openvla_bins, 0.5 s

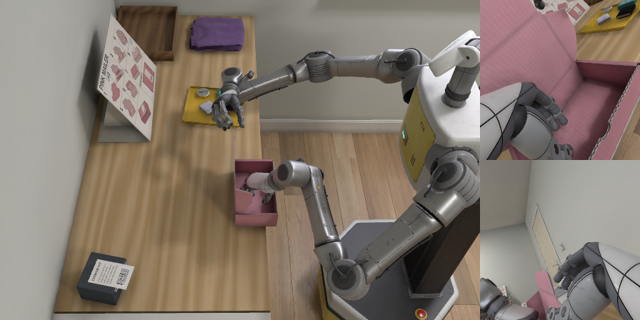R -15 -121 1815, 38 85 -37, -71 2 -70, 40, tips 14 23 134, 25 79 135, 6 79 135, -12 80 132. L 60 124 1812, -2 64 77, 90 34 -26, 30, tips 15 -28 134, 25 -73 136, 7 -74 136, -12 -74 131. Base. Camera 2292, 3 -65 -76

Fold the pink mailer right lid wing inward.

129 128 128 128 128 128 98 128 128 128 128 128 128 128 128 128 128 128 128 127 146 150 124 131 131 73 128 128 128 128 128 128 128 128 128 128 128 128 128 128 128
